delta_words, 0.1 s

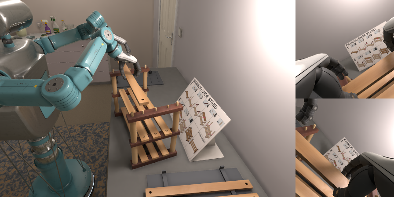R -86 373 757, 0 100 0, 94 0 34, 31, tips 16 23 125, 21 69 126, 4 69 125. L -146 338 919, 6 99 -16, -94 0 -34, 46, tips 15 -16 125, 21 -77 126, 4 -77 125. Base. Camera 767, 0 55 83, 100 0 0

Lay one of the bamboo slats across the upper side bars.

R left 1 down 7 tipaway 0 close 15t502529491i500481494m500489496 L down 10 close 1t500499500i500500500m500500500 B500500500
